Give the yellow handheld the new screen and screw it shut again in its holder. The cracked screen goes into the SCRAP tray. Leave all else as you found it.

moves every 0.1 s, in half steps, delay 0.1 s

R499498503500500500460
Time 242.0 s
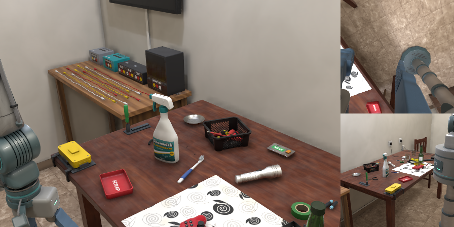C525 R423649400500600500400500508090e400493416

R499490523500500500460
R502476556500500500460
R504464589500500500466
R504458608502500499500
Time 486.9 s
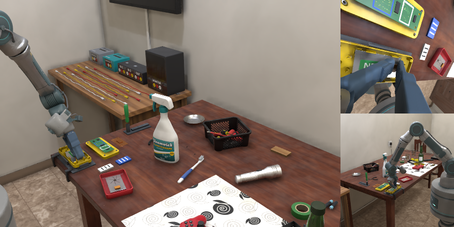C525 R401690565535590474554458427009e358552533

hold
hold
hold
hold
R499476498
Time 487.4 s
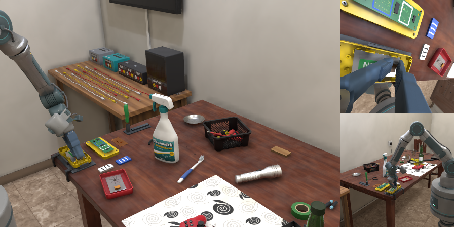C525 R402689565535590475554458427012e358552533

R502456499500506500519
R509452510501534504500
R518468523502564506500
R525486536503582510500
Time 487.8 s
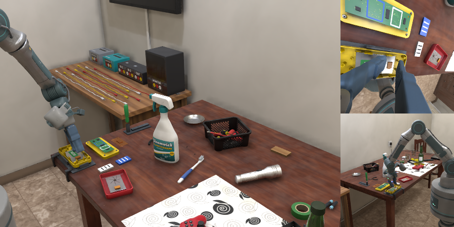C525 R402683565532591472548459422028e358550530

R525494536503586510500
R523496537507586508500
R523496537508586506500
R523496539510586505500
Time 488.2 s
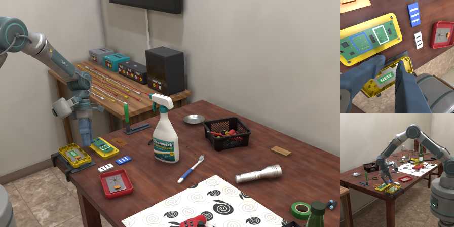C525 R408681574503593463492464407031e368559535

R524496541510586505500
R524496542509588503500
R524496542511588503500
R526496542513586500500
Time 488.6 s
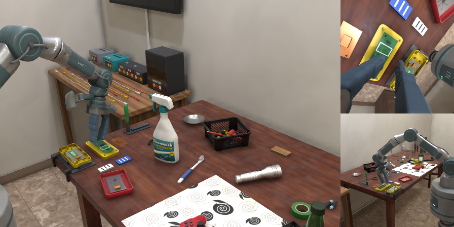C525 R413681582480595474440468427031e378566535

R529496543512586498500
R530496545511586496500
R530496545511586494500
R531496543510586492500
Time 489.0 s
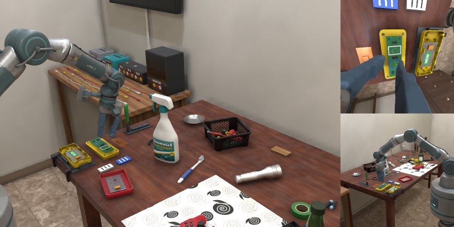C525 R419681592472596496408472473031e384569532

R533496542510586492500
R535496541508586491500
R535494541507586489500
R533494542505588490500
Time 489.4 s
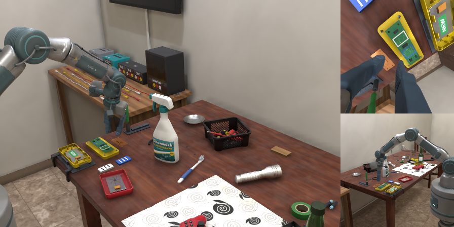C525 R426680599480597514405477523031e385567530

R531498538505584490500
R526516529503566491500
R519530519501544491500
R507526508501522496500
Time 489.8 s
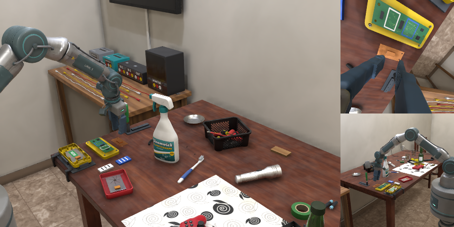C525 R433682607498597523433481572031e383566531

hold
hold
hold
hold
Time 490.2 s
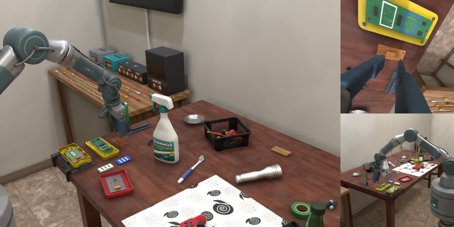C525 R434685608500597524438482576031e383568532

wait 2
R499522498500502500500
R501544496
R499548496
R499528496
